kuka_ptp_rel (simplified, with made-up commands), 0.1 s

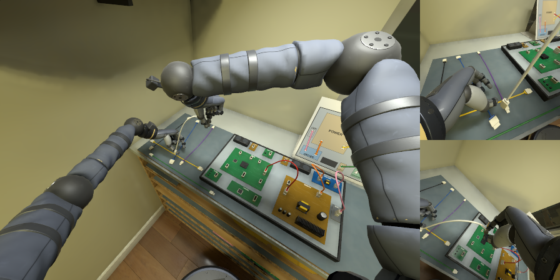R joints 111 14 -101 99 73 -102 111, 538 -47 294, 1 -11 -99, 84 -53 7, 1, tips 15 35 125, 16 58 126, 6 45 63, -10 43 56, -22 42 51. L joints 58 18 -52 44 99 -65 -25, 639 75 62, -39 -44 -81, -75 66 0, 14, tips 15 -26 125, 15 -67 125, 6 -44 74, -10 -40 66, -22 -39 60. Torso joints 792. Base. Camera 131 -9 625, 70 -8 -71, -11 -99 0

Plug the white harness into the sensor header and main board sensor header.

R: PTP_REL {A1 0.69, A2 0.16, A3 -0.59, A4 0.13, A5 1.50, A6 0.54, A7 2.26}
R: GRIP(0.0)
L: PTP_REL {A1 0.08, A2 0.04, A3 0.00, A4 0.07, A5 0.00, A6 -0.07, A7 0.12}
L: GRIP(13.8)
SET_torso({t1 -1.3})
